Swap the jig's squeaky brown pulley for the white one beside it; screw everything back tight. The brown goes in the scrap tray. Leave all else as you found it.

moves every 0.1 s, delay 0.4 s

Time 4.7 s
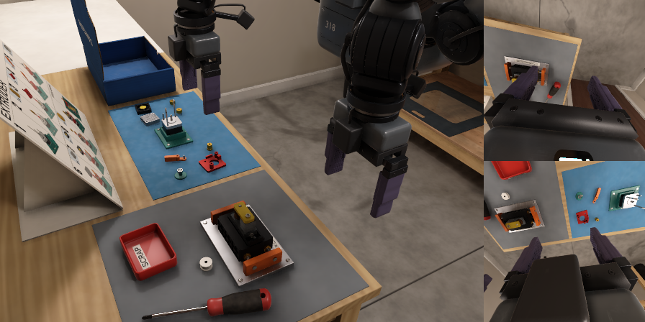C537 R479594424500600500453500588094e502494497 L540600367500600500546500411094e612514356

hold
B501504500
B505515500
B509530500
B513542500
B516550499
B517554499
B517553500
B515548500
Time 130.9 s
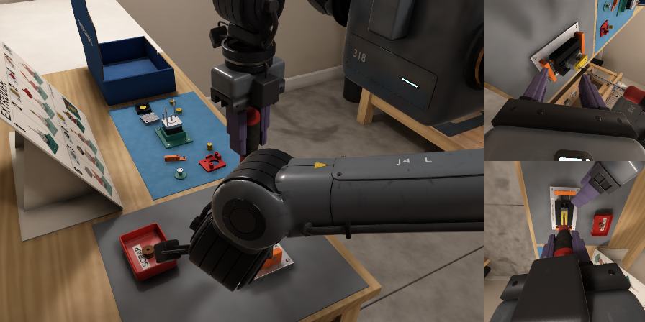C537 R501591382500600500431500427030e498501457 L499622363506571570507430571058e570546307

R500500500499444500500
R500499500499445500500e519490499
R500499499499445500500
R500500500499444500500e509495499
R500500500500444500500e501499499
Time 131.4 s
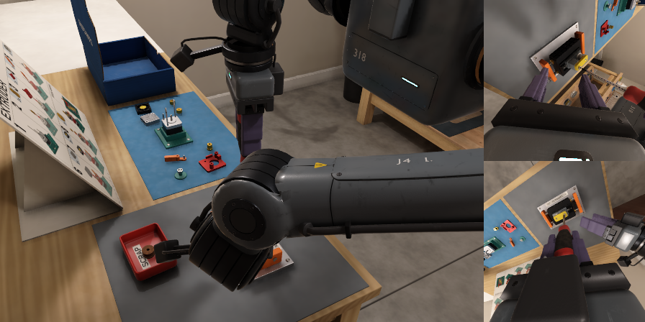C537 R501591382500600501521500402030e506495457 L499623363506571570507430571058e570546307

R500499500500445500500e498501500
R500500500499444500500e501500500
R500500500499444500500e502499500
R500500500500444500500e499501500
R500499500500444500500e500500499
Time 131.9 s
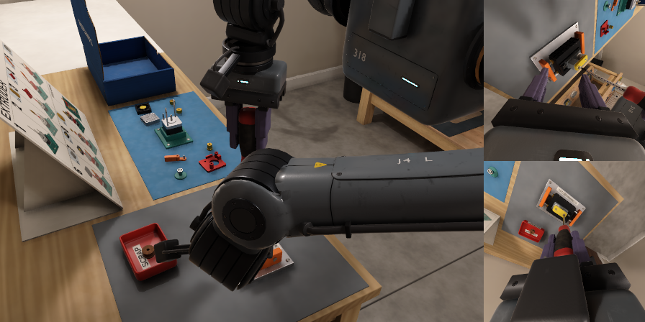C537 R501591382500600500598500481030e512491457 L499622363506571570507430571058e570546307

R500499500500448500500e500500500
R500500500500468500500
R500500500500489500500
hold
R500500500
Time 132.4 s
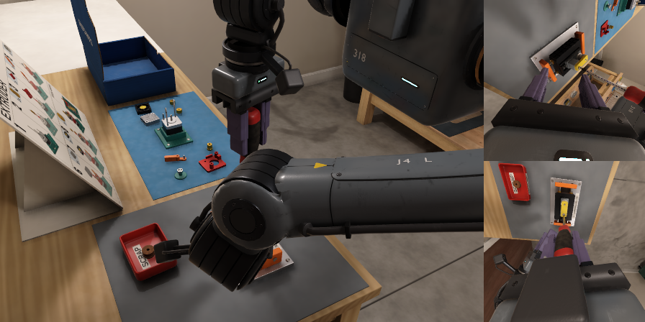C537 R501591382500600500563500577030e512491457 L499623363506571570507430571058e570546307

hold
R501501500
R501503500
R500504500
R500505500500504500500
R500504500500524500500
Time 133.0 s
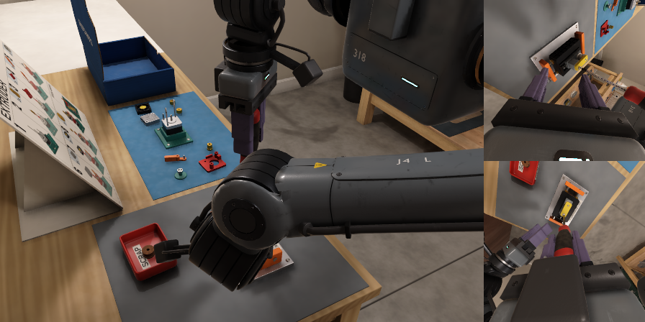C537 R501591382500600500539500592030e513491457 L499623363506571570507430571058e570546307

R500504500500545500500
R500504500500554500500
R499504500500556500500
R499504500500556500500
R499504500500557500500
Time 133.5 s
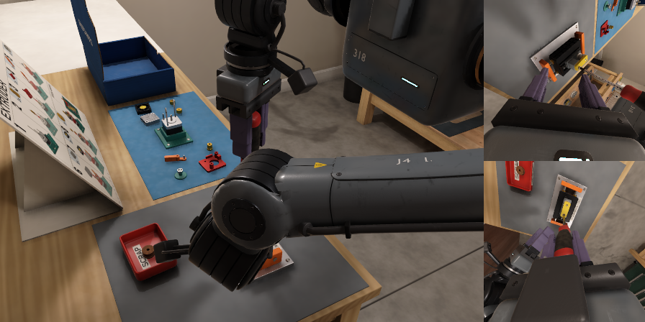C537 R501592381500600500561500579030e511493456 L499623363506571570507430571058e570546307

R499504501500557500500e484512500
R499504501500556500500e485512501
R499504501500557500500e485513499
R499504501500557500500
R499504501500557500500
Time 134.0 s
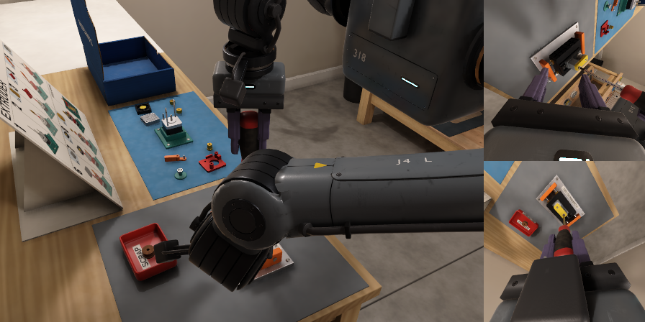C537 R501592381500600501600500496030e502499456 L499623363506571570507430571058e570546307

R500504501501556500500
R500504500501556500500e491512497
R500504501501557500500e497505498
R500504501501557500500e499502500
R500504501501556500500e498502499
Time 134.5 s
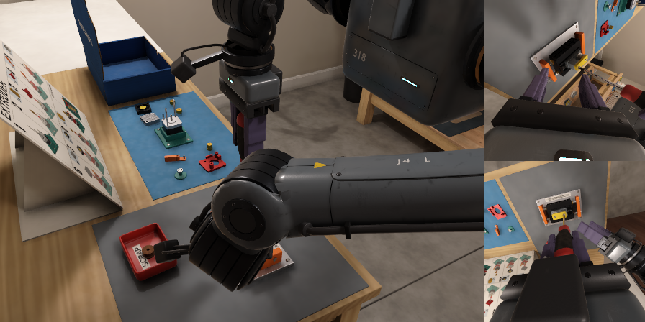C537 R501592381500600500544499410030e494505456 L499623363506571570507430571058e570546307

R500504501501556500500e500500499
R500504501501556500500e499502499
R500504501501557500500e500501499
R500504501500557500500e499501500
R501504501501556500500e499501499
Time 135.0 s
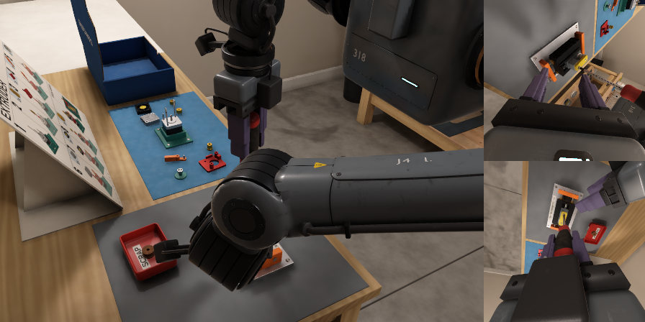C537 R501592381500600500443500418030e492508456 L499622363506571570507430571058e570546307

R500503500501553500500e497505498
R500500500500533500500
R500496501500508500500
R500495500500479500500
R500497500500455500500e510488502
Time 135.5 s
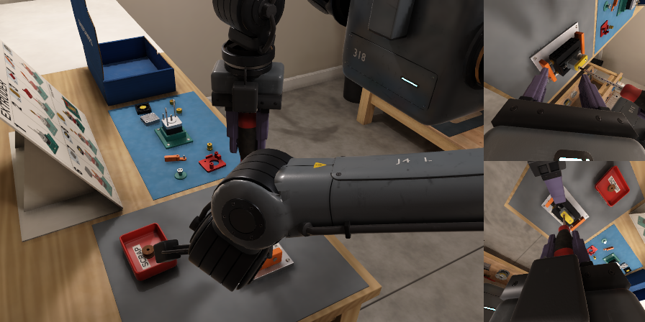C537 R501592382500600500402500520030e492508456 L499622363506571570507430571058e570546307

R500499500500446500500
R500500500499445500500
R500500499499444500500
R500499500499444500500
R500499500500444500500
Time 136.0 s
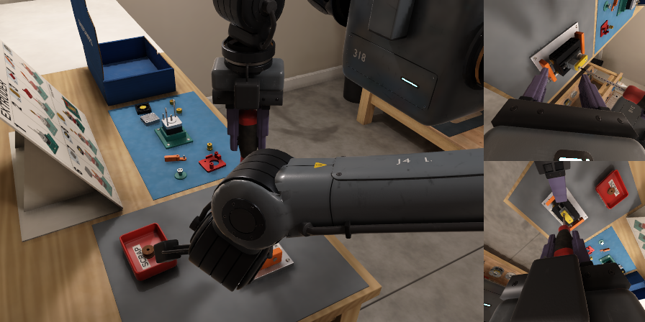C537 R501591382500600500400500494030e493506456 L499622363506571570507430571058e570546307

R500500500500444501500
R500500499499444501500e516487501
R500500500499445500500
R500499500500445500500
R500499500500444500500e517489500
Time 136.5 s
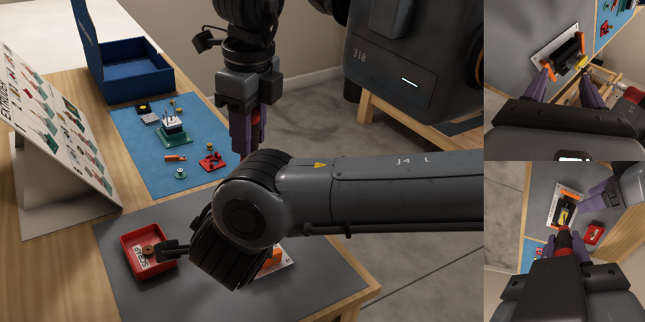C537 R501591382500600500458500409030e499500457 L499623363506571570507430571058e570546307

R500500499499444500500
R500500500499445500500
R500500500500444500500e510495499
R500500500500444500500e505498499
R500499500499445500500e501499501
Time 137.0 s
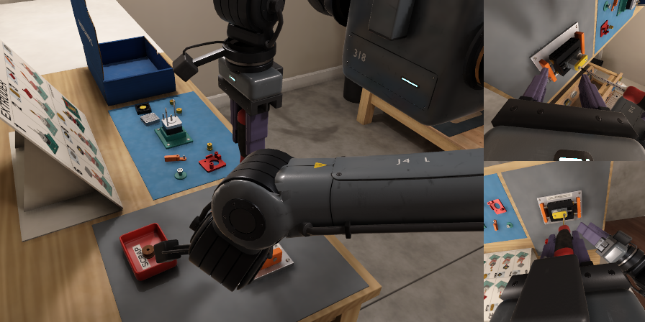C537 R501591381500600500559500419030e508494457 L499623363506571570507430571058e570546307

R501499500499444500500e501499501
R501500500500444500500e501500500
R500500500500445500500e500500499
R500499500500445500500e500500500
R500500500500448500500e498501500
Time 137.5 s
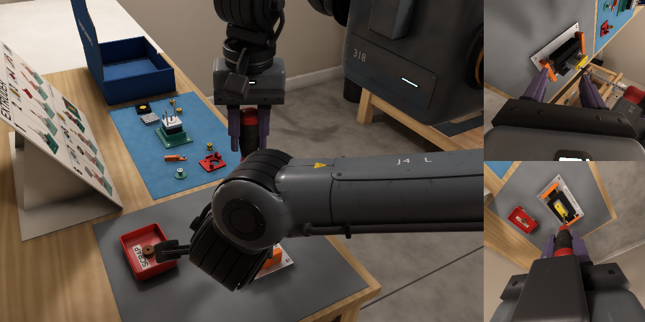C537 R501591382500600500599500513030e512492457 L499623363506571570507430571058e570546307

R500500500500467500500
hold
hold
R500500500500500500500
hold
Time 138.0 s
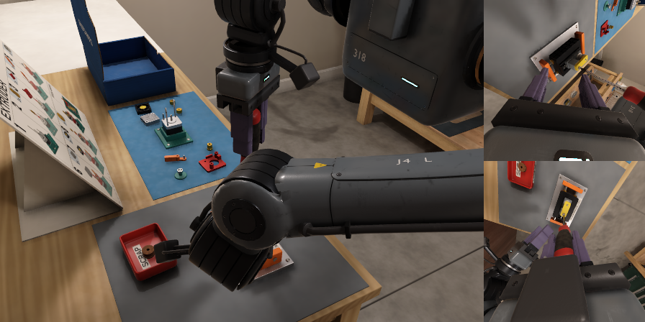C537 R501591382500600500548500588030e512492457 L499623363506571570507430571058e570546307

R500501500
R500503500
R500504500
R500504500500504500500
R500504500500523500500
R500504500500544500500
R500504500500555500500
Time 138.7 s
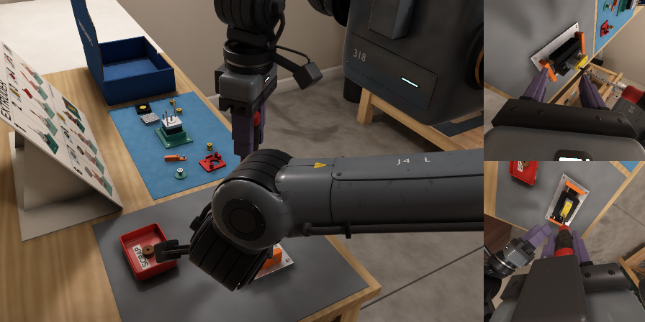C537 R501592382500600500539500592030e512492456 L499623363506571570507430571058e570546307

R500504500500557500500
R499504501500556500500
R499504501499556500500
R499504501500557500500
R499504500500557500500
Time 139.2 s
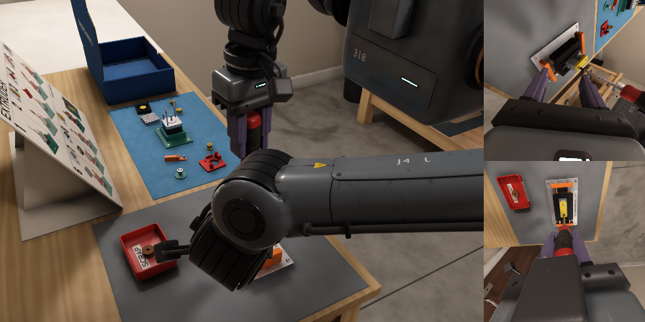C537 R501592381500600501588500548030e507495456 L499623363506571570507430571058e570546307

R500504501500557500500e486513499
R500504501500557500500e487512499
R499504501500556500500e487514498
R499504501501556499500e487515497
R500504501501557500500e491511498
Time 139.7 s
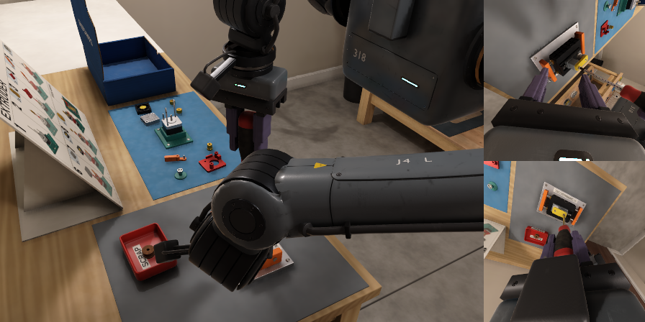C537 R501592381500600500584500446030e498502456 L499623363506571570507430571058e570546307

R500504501501557500500e496505499
R500504501501556500500e499501500
R500504501501556500500e498502499
R501504501501557500500e500501499
R500504501501557500500e500501500
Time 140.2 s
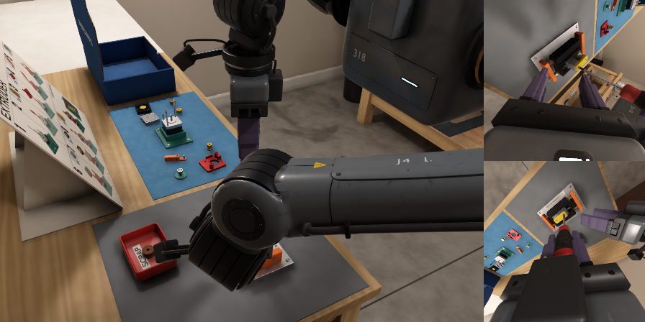C537 R501592381500600500493500400030e492508456 L499623363506571570507430571058e570546307

R500504501500556500500e499502499
R500504500500556500500e497503499
R500504500501557500500e498503499
R500503500501553500500e497505499
R500500501500533500500
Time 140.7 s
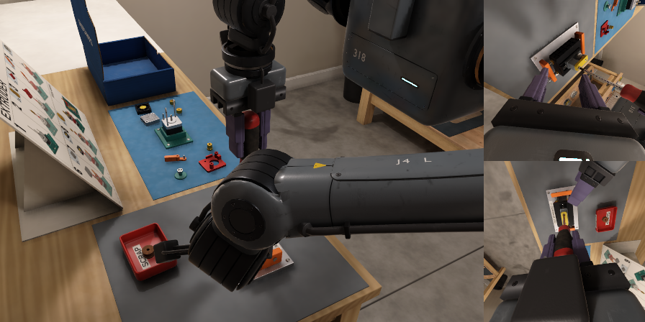C537 R501592382500600500409500458030e492508456 L499623363506571570507430571058e570546307

R500496501500507500500
R500495500500478500500
R500497499500456500500e510488502
R500499500500446500500
R500500500499445500500
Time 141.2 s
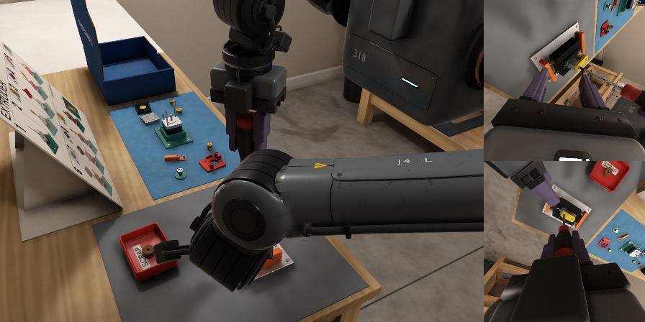C537 R501592382500600500407500537030e491509455 L499623363506571570507430571058e570546307

R500500500499445500500
R500499500499444501500
R500500500499444501500
R500500500500444500500
R500499500500444500500e516487500
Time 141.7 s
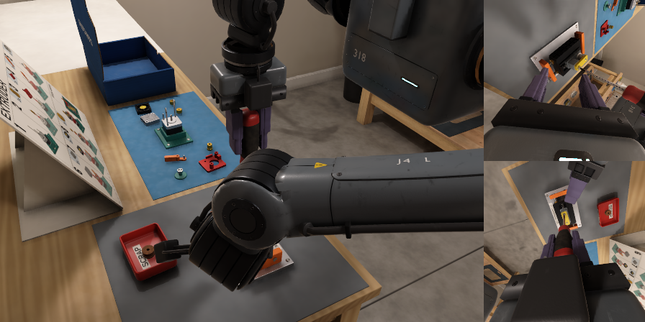C537 R501591381501600500412500453030e495504456 L499622363506571570507430571058e570546307

R500499500499444500500
R500500500499445500500
R500500500500445500500
R500499499500444501500e519489499
R500500499499444500500
